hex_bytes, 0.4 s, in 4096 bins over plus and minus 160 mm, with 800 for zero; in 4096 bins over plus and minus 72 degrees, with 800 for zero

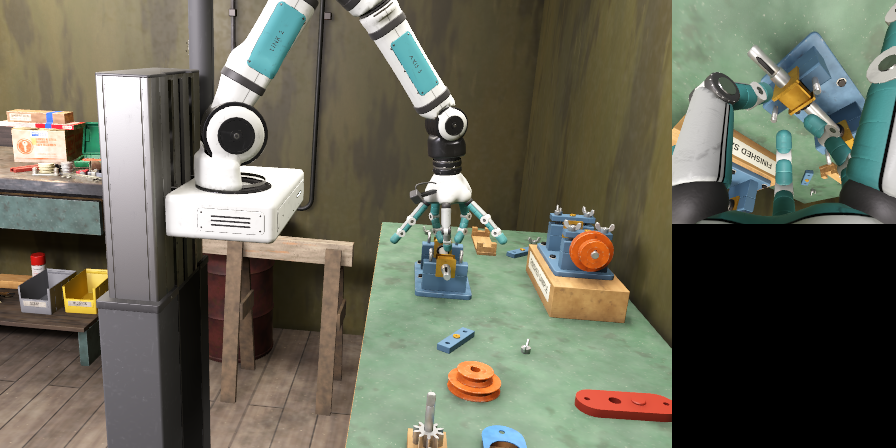R 259 399 1297, 11 99 1, 24 -3 97, 44, tips 0 -31 146, 112 -36 130, 18 24 147, -18 24 147, -112 -37 130. Base. Camera 528, 1 28 96, 100 -4 0

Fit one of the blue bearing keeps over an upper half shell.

7334747BF78D74EC20BA48007F68078008067FE7F68087FB8068067FA7F88057F4800800800
